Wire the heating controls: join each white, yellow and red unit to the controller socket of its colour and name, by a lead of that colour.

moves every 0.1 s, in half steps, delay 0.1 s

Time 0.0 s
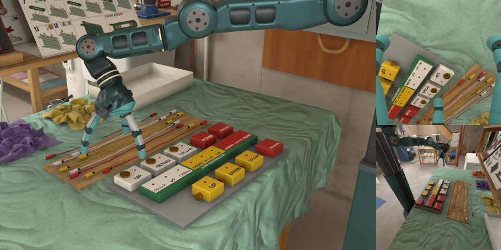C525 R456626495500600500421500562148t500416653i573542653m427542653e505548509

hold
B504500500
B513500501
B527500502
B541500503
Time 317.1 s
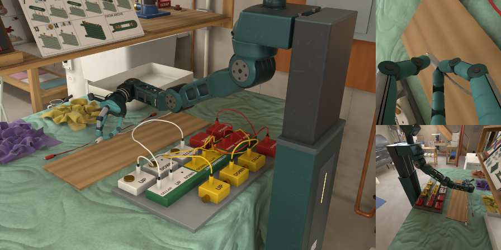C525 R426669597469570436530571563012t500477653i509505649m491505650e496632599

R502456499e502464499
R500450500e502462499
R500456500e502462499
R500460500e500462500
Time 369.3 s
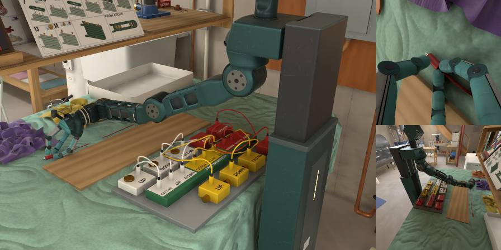C525 R383686592447575460559566545012t500477652i509505650m492505650e479639589

hold
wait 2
R514482499506492495500
R529464498514482489500
R550452499520474484500
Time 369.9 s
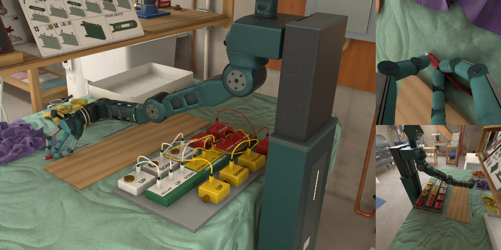C525 R385684591451577460559564550013t500477652i509505650m492505650e480641589

R570456498524468479500
R590464498527466476500
R600470497527466476500
R602478496524470479500
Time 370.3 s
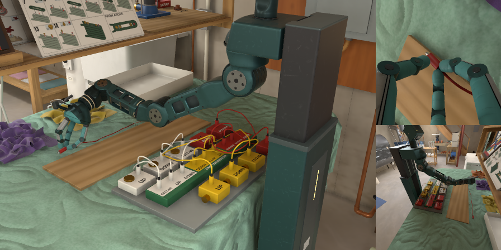C525 R404676591474591468552541574013t500477652i509505650m492505650e482645588

R592486496518474481500
R559494497510482487500
R522498498503492495500
hold
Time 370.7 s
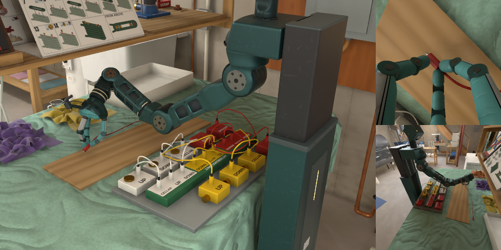C525 R417674591485595474546530584013t500477652i509505650m492505650e485649587

hold
hold
hold
R500498500
hold
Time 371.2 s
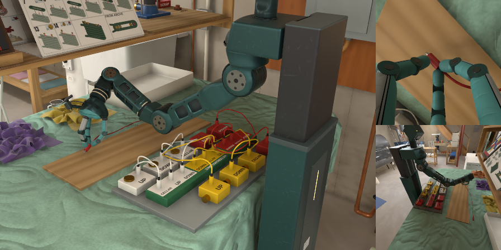C525 R417674590486595474546530584013t500477652i509505650m492505650e485649587

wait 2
R499498498
R499490498e500490500
R500480500e500480500
R500470500e500470500
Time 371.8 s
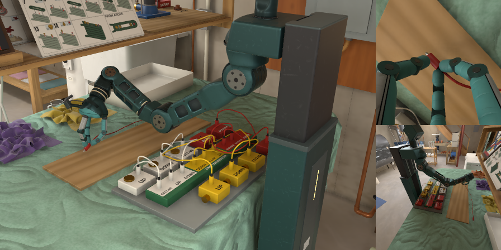C525 R416672590486595474546530584013t500477652i509505650m492505650e484646587

R500464500e500462500
R500454500e500456500
R500446500e498452501
R502448499e498454501
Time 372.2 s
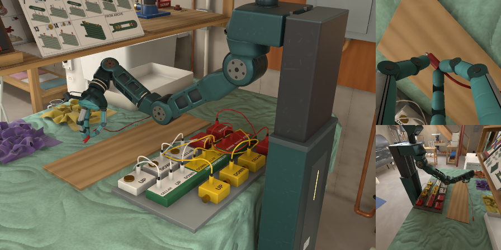C525 R416662590485595474546530584013t500477652i509505650m492505650e484638587

R500452500e498454501
R502456499e500456500
R500456500e500454500
R500456500e500454500
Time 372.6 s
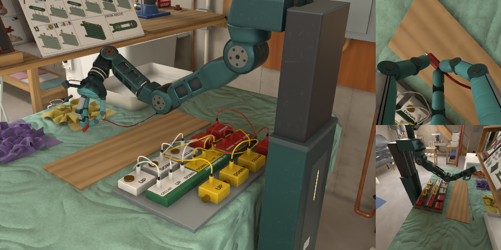C525 R416653590485595474546530584013t500477652i509505650m492505650e484628587

R500454500e500454500
R500454500e500454500
R500454500e500454500
R500454500e500454500
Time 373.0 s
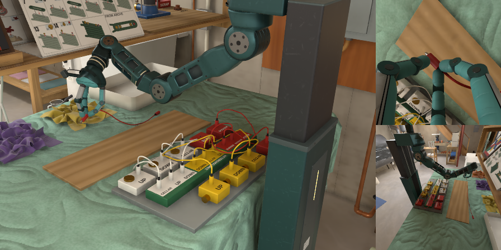C525 R416643590485595474546530584013t500477652i509505650m492505650e484619587

R500456500e500456500
R500456500e500456500
R500456500e500456500
R500456500e500456500
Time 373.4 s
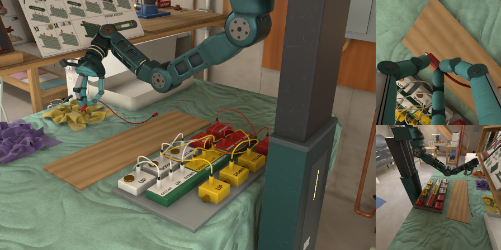C525 R416632590485595474546530584013t500477652i509505650m492505650e484609587

R500456500e500456500
R502456499e500456500
R502456499e500456500
R500456500e500456500
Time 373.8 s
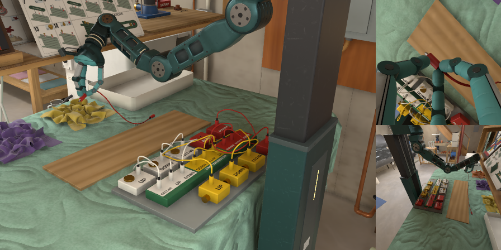C525 R417624590486595474546530584013t500477652i509505650m492505650e484600587

R500456500e498456501
R500456500e498456501
R500460500e500458500
R500468500e502460499
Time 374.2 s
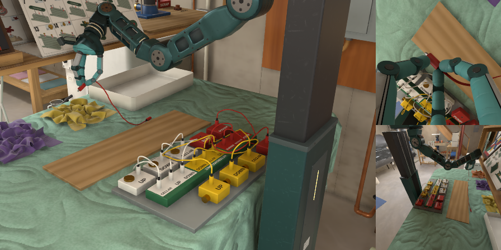C525 R416615590486595474546530584013t500477652i509505650m492505650e484591587

R501478502e502470499
hold
hold
R500498500
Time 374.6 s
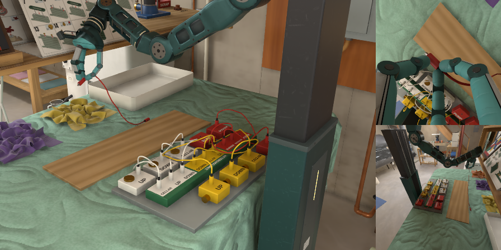C525 R417613590486595473546530584013t500477652i509505650m492505650e485587587

hold
hold
hold
hold
R502500499502498503500
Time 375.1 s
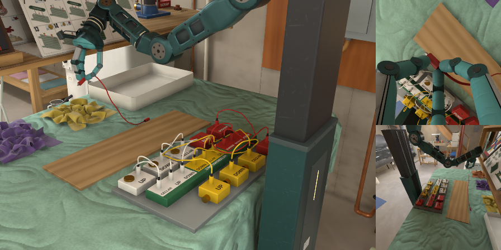C525 R417613590486595474546530584013t500477652i509505650m492505650e485587587

R514500502514492517500
R528502503526486533500
R539502507534482542500
R543502506538482544500
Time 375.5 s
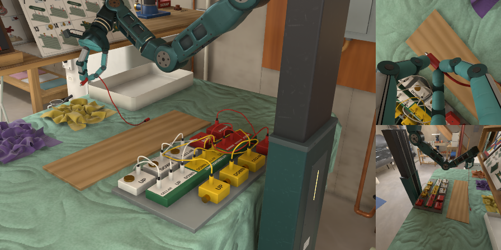C525 R421613591468594487533524591013t500477652i509505650m492505650e492597584

R545504508539484543500
R546508510539486540500
R550508512543486538500
R553508512544486536500
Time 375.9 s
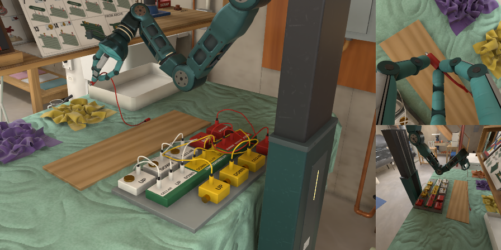C525 R430614594442581508518503598013t500477652i509505650m492505650e507610576

R557508511546486532500
R560510514548486528500
R562512514551484523500
R564512516553482519500
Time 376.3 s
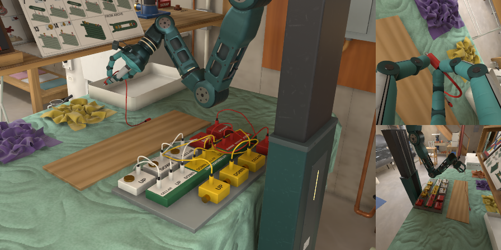C525 R442615597425561526510472596013t500477652i509505650m492505650e524619566

R564512516555480515500
R565514518554478511500
R566514516555478505500
R568514518555476502500
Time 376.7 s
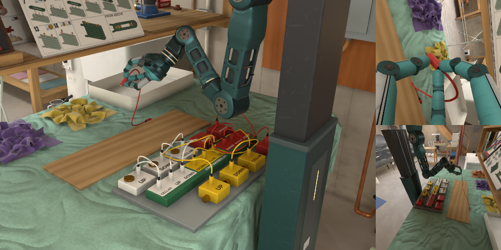C525 R455618601416542534500438579013t500477652i509505650m492505650e538622555

R566516516554474498500
R566518519553474493500
R565520518551472487500
R563522519550470483500
